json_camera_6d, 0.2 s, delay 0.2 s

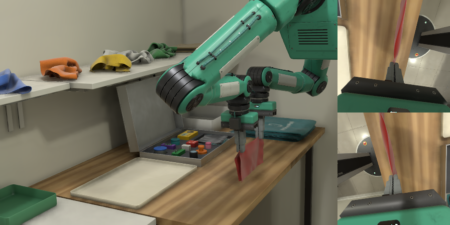R 323 81 1689, 3 99 14, -85 -4 53, 2. L 234 116 1546, 8 96 27, 85 7 -52, 2. Base. Camera 585, -4 -98 -21
{"right": {"position": [0.323, 0.081, 1.689], "rotation": [-0.530, 0.135, -0.837, -0.847, -0.044, 0.529], "gripper": 0.002}, "left": {"position": [0.234, 0.116, 1.546], "rotation": [0.517, -0.270, 0.812, 0.852, 0.068, -0.519], "gripper": 0.002}, "base": [0.000, 0.000, 0.000]}

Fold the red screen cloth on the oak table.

{"right": {"position": [0.339, 0.085, 1.712], "rotation": [-0.532, 0.135, -0.836, -0.844, -0.008, 0.536], "gripper": 0.000}, "left": {"position": [0.251, 0.122, 1.568], "rotation": [0.515, -0.272, 0.813, 0.849, 0.032, -0.527], "gripper": 0.000}, "base": [0.000, 0.000, 0.000]}
